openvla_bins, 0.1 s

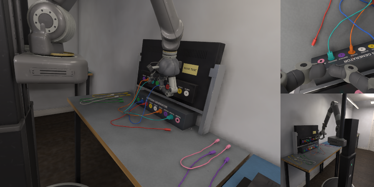R 122 -2 738, -2 88 47, -34 -45 83, 3, tips 0 -14 158, 30 125 157, 0 12 160, -30 122 159. Base. Camera 391, 11 -95 -28

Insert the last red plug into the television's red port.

128 145 131 128 136 126 6 128 128 128 128 128 128 128 128 128 128 128 128 128 128 128
